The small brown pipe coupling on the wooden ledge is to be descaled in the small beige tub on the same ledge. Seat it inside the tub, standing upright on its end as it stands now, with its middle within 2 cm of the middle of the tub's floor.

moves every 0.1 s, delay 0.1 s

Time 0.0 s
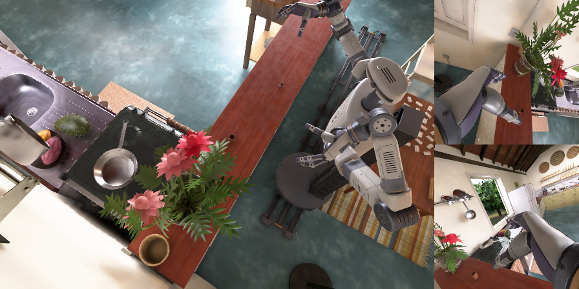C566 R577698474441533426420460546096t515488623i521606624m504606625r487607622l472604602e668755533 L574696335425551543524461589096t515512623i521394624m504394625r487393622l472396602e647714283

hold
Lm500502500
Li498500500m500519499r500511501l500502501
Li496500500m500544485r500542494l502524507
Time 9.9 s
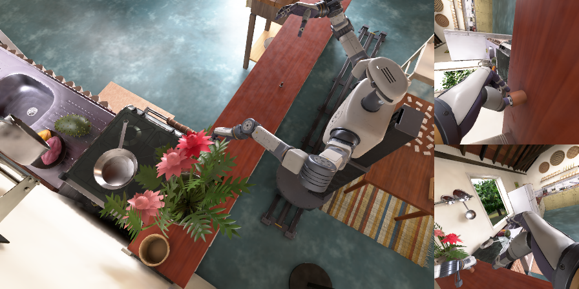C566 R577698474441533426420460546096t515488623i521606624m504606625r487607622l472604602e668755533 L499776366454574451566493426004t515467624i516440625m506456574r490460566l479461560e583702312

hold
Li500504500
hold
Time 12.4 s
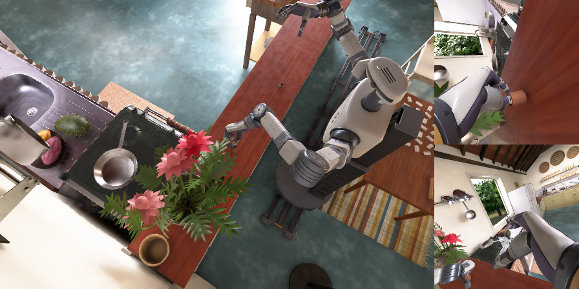C566 R577698474441533426420461546096t515488623i521606624m504606625r487607622l472604602e668755533 L517774368479574436592493462000t515464624i517448625m506455565r490458558l478459553e576705317

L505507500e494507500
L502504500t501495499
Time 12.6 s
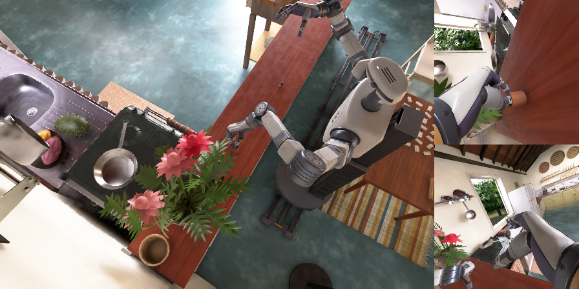C566 R577698474441533426420461546096t515488623i521606624m504606625r487607622l472604602e668755533 L519775368481574436594493465000t515464624i517448625m506455565r490458558l478459553e575706317

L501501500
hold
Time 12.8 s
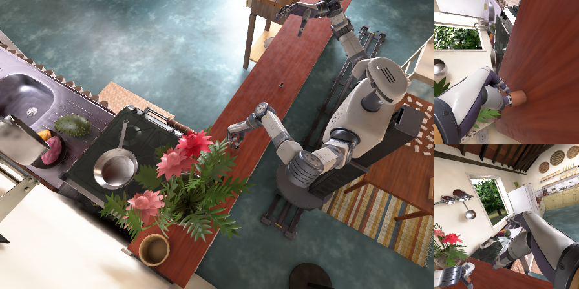C566 R576698474441533426420461546096t515488623i521606624m504606625r487607622l472604602e668755533 L519776368481574436594493465000t514464624i517448625m506455565r490458558l478459553e575707317

hold
Lt501496499i501504499
Lt500499500i500501500
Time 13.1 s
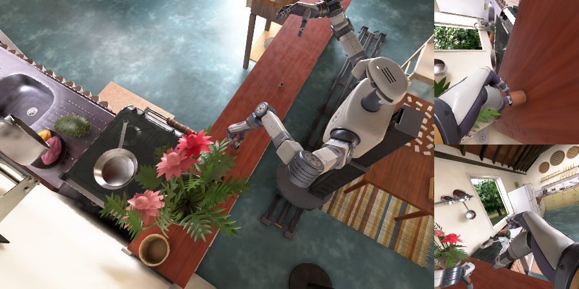C566 R577698474441533426420460546096t515488623i521606624m504606625r487607622l472604602e668755533 L519776368481574436594493465000t514464624i517448625m506455565r490458558l478459553e575707317

Lt500501500i500499500
Lt500503500i499497500
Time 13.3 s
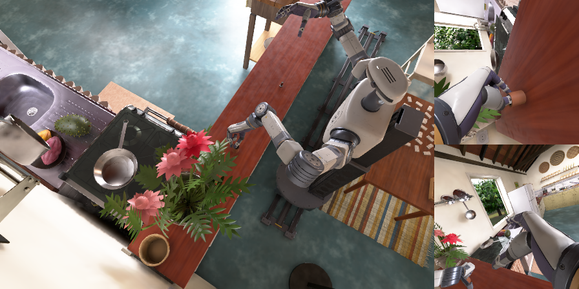C566 R577698474441533426420460546096t515488623i521606624m504606625r487607622l472604602e668755533 L520776368481574436594493465000t514464624i517447625m506455565r490458558l478459553e575707317

hold
hold
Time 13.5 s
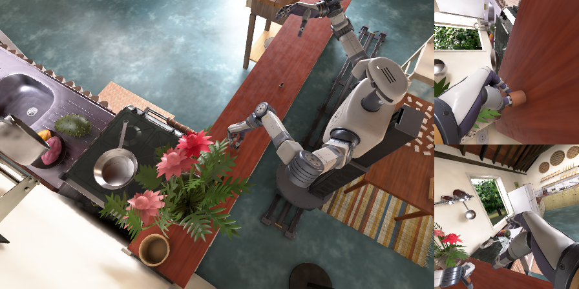C566 R577698474441533426420461546096t515488623i521606624m504606625r487607622l472604602e668755533 L519776368481574436594493465000t513466624i516446625m506455565r490458558l478459553e575707317

Lt501502500
hold
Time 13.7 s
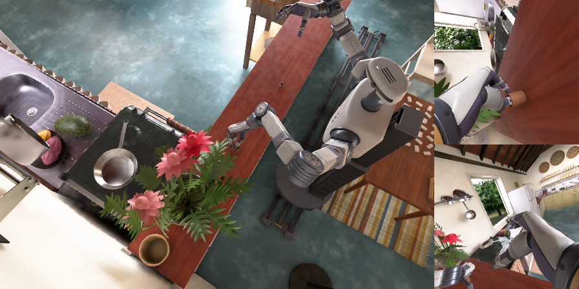C566 R576698474441533426420461546096t515488623i521606624m504606625r487607622l472604602e668755533 L519776368481574436594493465001t513466624i516445625m506455565r490458558l478459553e575707317

hold
L500500500503500500500
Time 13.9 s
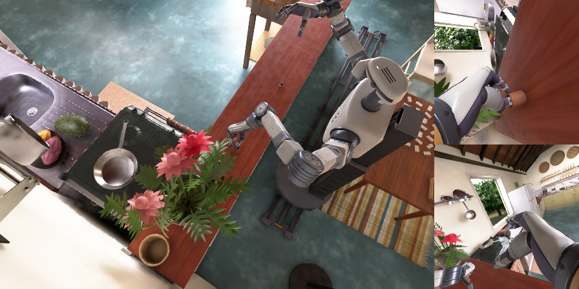C566 R577698474441533426420461546096t515488623i521606624m504606625r487607622l472604602e668755533 L519776368481574436594493465002t514467624i516445625m506455565r490458558l478459553e575707317

L500499499506500500500
L500499498510501501500
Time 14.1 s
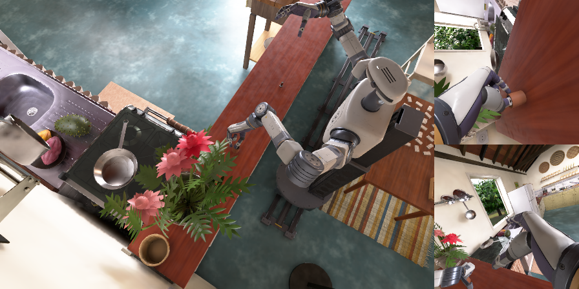C566 R577698474441533426420461546096t515488623i521606624m504606625r487607622l472604602e668755533 L519776368482576437594494465002t513467624i516445625m506455565r490458558l478459553e575708315

L500498497514501501500
L500498496517501502500t501501501
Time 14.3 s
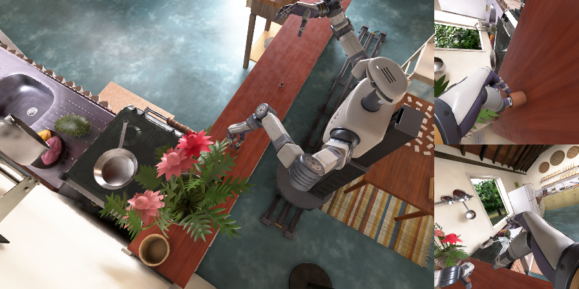C566 R577698474441533426420461546096t515488623i521606624m504606625r487607622l472604602e668755533 L519776368481580443593497464002t514467624i516445625m506455565r490458558l478459553e576711309

L500498496518501502500
L500499496519501502500t501501500
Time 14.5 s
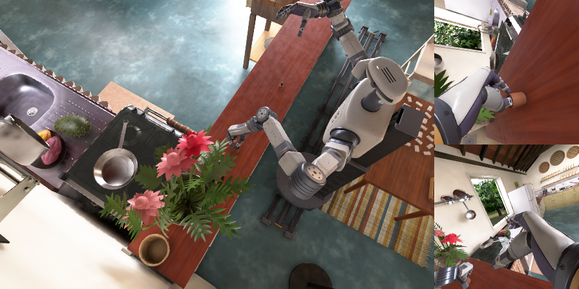C566 R577698474441533426420460546096t515488623i521606624m504606625r487607622l472604602e668755533 L519775368479586453593503464003t514468624i516445625m506455565r490458558l478459553e578716302

L500499497518501502500
L500499497517501502500
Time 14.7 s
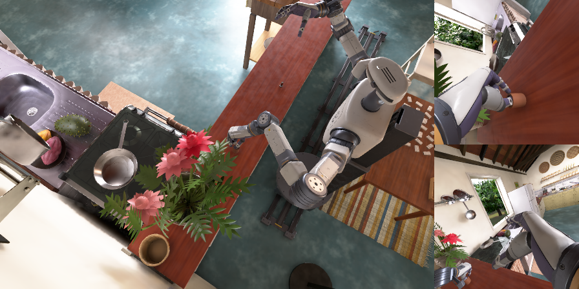C566 R577698474441533426420460546096t515488623i521606624m504606625r487607622l472604602e668755533 L519775368478591465593509464003t515468624i516445625m506455565r490458558l478459553e580723296

L500499498515501501500
L500500498511501501500
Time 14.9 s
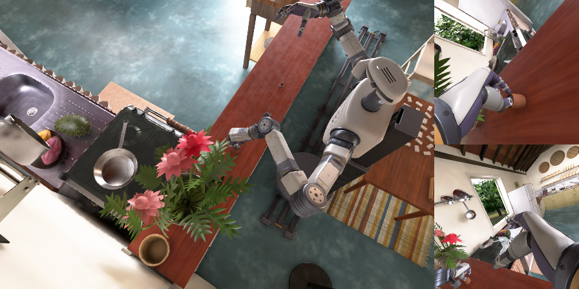C566 R577698474441533426420461546096t515488623i521606624m504606625r487607622l472604602e668755533 L519775368476594476592514464003t515468624i516445625m506455565r490458558l478459553e582731291

L500500499508501501500
hold
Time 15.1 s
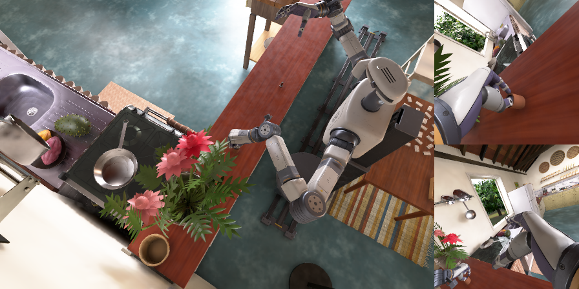C566 R577698474441533426420461546096t515488623i521606624m504606625r487607622l472604602e668755533 L519775367475595483592517465003t515468624i516445625m506455565r490458558l478459553e583736288

L500500500502500500500
hold
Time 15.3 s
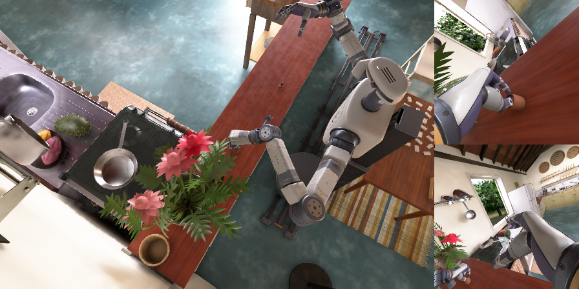C566 R577698474441533426420461546096t515488623i521606624m504606625r487607622l472604602e668755533 L519775368475596485592518465003t515468624i516445625m506455565r490458558l478459553e583737287

hold
Lt499500500
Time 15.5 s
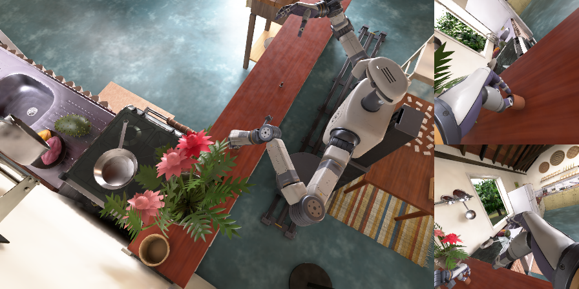C566 R577698474441533426420461546096t515488623i521606624m504606625r487607622l472604602e668755533 L519775368475596486592518465003t515468624i516445625m506455565r490458558l478459553e583738287

Lt500496501i500504500m500501509r500502508l501502507
hold
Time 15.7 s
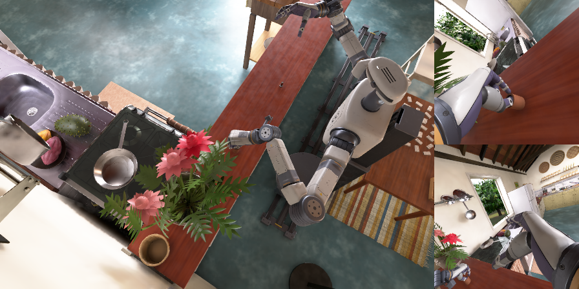C566 R577698474441533426420461546096t515488623i521606624m504606625r487607622l472604602e668755533 L519775368475596486592518465002t514468624i516445626m506456567r490459559l479460554e583738287

Lt501495500r500501507
Lt500493500l500500502
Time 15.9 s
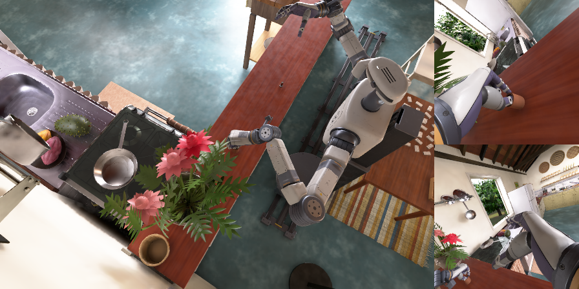C566 R577698474441533426420461546096t515488623i521606624m504606625r487607622l472604602e668755533 L519775368475596486592518465000t515465625i516448626m506456573r490460565l479461559e583738287

Lt501495499i501504499
Lt501491497i502510496m500500498r500499498l500500498
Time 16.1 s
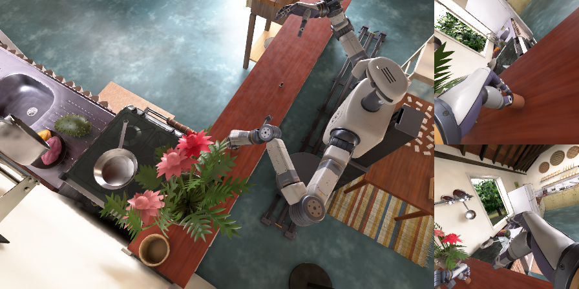C566 R577698474441533426420461546096t515488623i521606624m504606625r487607622l472604602e668755533 L519775368475596486592518465000t515463625i516447626m506456574r490460566l479461560e583738287

Lt502487494i503517493m500500497r500500497
Lt502485494i503517493m500500497r500500497l501500497
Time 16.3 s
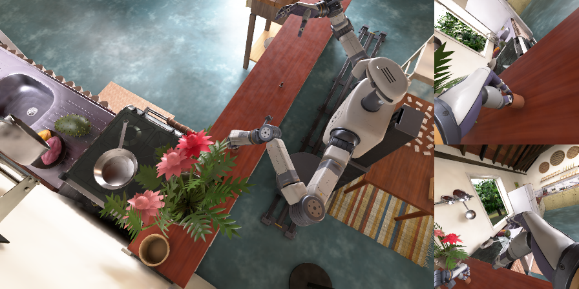C566 R577698474441533426420461546096t515488623i521606624m504606625r487607622l472604602e668755533 L519775368475596486592518465000t515463624i517449625m506456572r490460564l479461558e583738287

L500497500t502484494m500500497r500500497l501499497
L500488499i503515494m500500497r500500497
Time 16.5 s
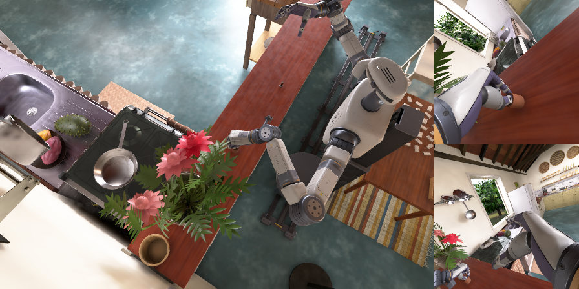C566 R576698474441533426420461546096t515488623i521606624m504606625r487607622l472604602e668755533 L519775368475596486592518465000t515463624i517450625m506456570r490460563l479461556e583737287

L502480492501498503500m500500497r500500497l500500498
L508476478503496507500m500500497r500500497l500500498
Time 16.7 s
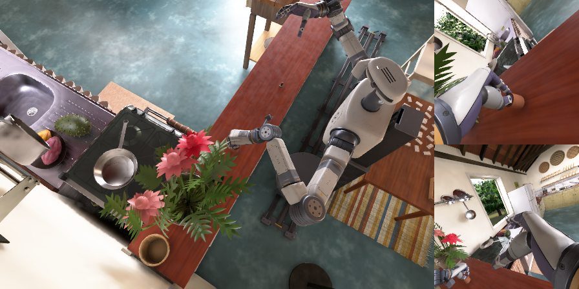C566 R576698474441533426420461546096t515488623i521606624m504606625r487607622l472604602e668755533 L519771367474596486592520466000t515463624i517450625m506456568r490460561l479460555e583738287

L515477466505495511500
L518479458506494513500t502483494i503516493m500500497r500499497l500499498e502607497
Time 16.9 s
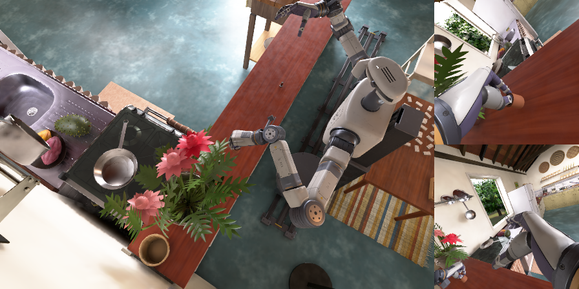C566 R577698474441533426420461546096t515488623i521606624m504606625r487607622l472604602e668755533 L522766361468594488591527470000t515463624i517450625m506456567r490460559l479460554e584754283

L517481454506493513500m500500497l500499498e506596507
L516483450506492513500t503482494
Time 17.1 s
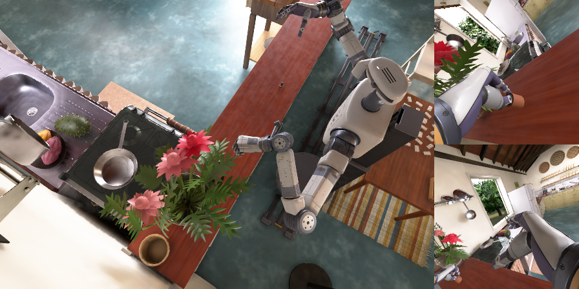C566 R576698473441533426420460546096t515488623i521606624m504606625r487607622l472604602e668755533 L525762352460591491590537475000t514463624i517450625m506456565r490459558l478459553e585774285

L518483448506492515500m500499498r500499499l500499498
L517485445506492515500
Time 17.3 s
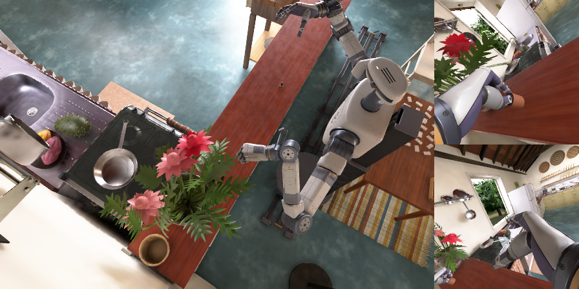C566 R576698474441533426420461546096t515488623i521606624m504606625r487607622l472604602e668755533 L528758342451587493586547482000t515463624i517450625m506456564r490459557l478459552e588790288

L516486442506492514500
L514488441507492514500r499499499
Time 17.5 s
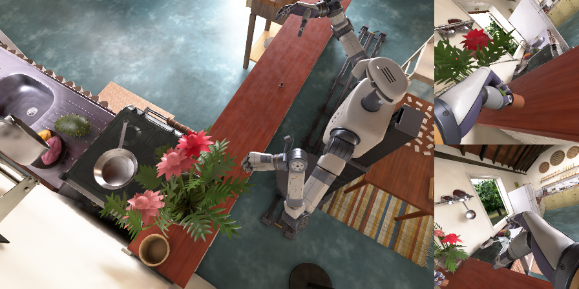C566 R577698474441533426420460546096t515488623i521606624m504606625r487607622l472604602e668755533 L531755331443582494582556488000t515463624i517450625m506455563r490458557l478458551e592801293

L513489443506492514500
L511490447506492513500
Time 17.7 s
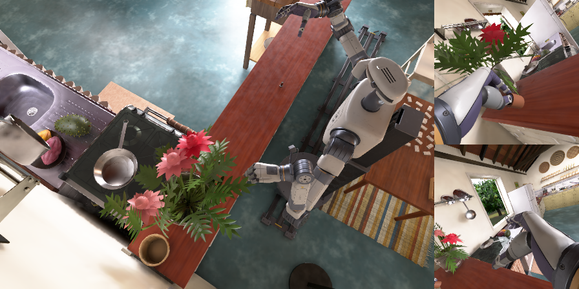C566 R576698474441533426420461546096t515488623i521606624m504606625r487607622l472604602e668755533 L533753320436576495577564495000t515463624i517450625m506455563r490458556l478458551e594809297

L510491453505493512500e511521514
L507493464504495509500
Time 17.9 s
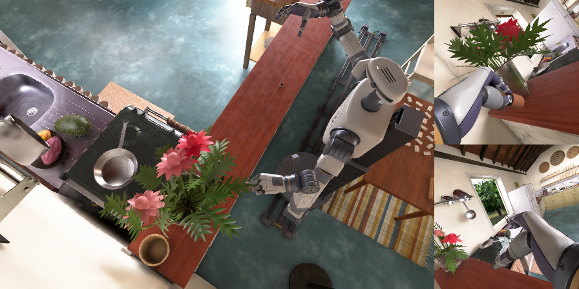C566 R577698474441533426420461546096t515488623i521606624m504606625r487607622l472604602e668755533 L535751310430571495571570501000t515463624i517450625m506455563r490458556l478458551e596813300

L505496474502496506500
L503497487501498503500
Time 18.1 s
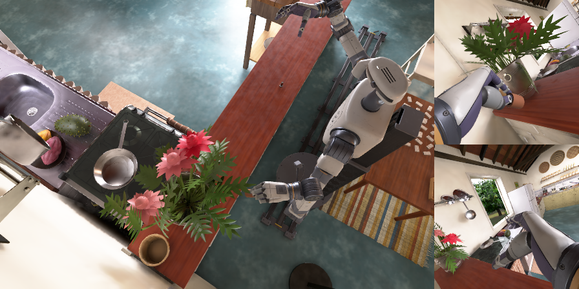C566 R577698474441533426420460546096t515488623i521606624m504606625r487607622l472604602e668755533 L536750305427568494568573504000t515463624i517450625m506455563r490458556l478458551e597815302

hold
hold
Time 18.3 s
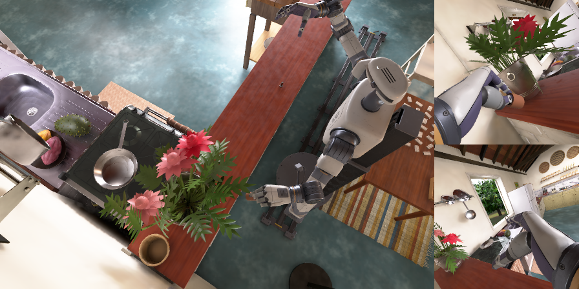C566 R576698474441533426420461546096t515488623i521606624m504606625r487607622l472604602e668755533 L537749303426567494567574505000t515463624i517450625m506455563r490458556l478458551e597816302

hold
B500503500
B500513500
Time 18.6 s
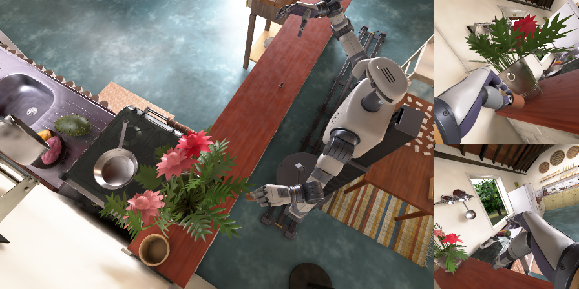C566 R577698474441533426420461546096t515488623i521606624m504606625r487607622l472604602e667755533 L537749304426567494567574505000t515463624i517450625m506455563r490458556l478458551e597816302

B500527500
B500540500
